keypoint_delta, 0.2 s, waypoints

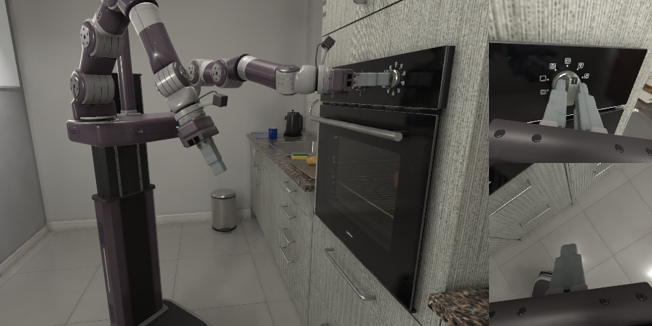R -62 170 665, 45 89 -12, -26 0 -96, 0. L 332 -29 737, 98 1 -21, -21 8 -97, 16. Camera 1310, 0 23 97, 100 1 0

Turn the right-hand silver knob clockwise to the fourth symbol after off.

R500500500501501500501501500 L502501501503502514497494481
